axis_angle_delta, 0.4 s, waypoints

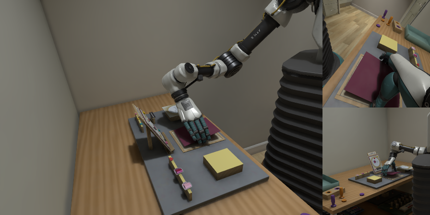R 402 -321 41, -21 12 -97, 46 89 1, 96, tips -3 -14 118, 21 121 114, 4 113 123, -13 115 118, -29 119 90. Base. Camera 917 70 484, -57 -68 -46, -73 68 -9

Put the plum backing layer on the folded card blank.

position: 0.0 0.0 -0.6; rotation: -0.95 -0.06 0.32 0.2; thumb: -0.1 0.9 0.3; index: 0.0 0.0 0.0; middle: 0.0 -0.3 0.1; ring: 0.0 -0.6 0.2; little: 0.0 0.0 0.0
base: 0.0 0.0 0.0
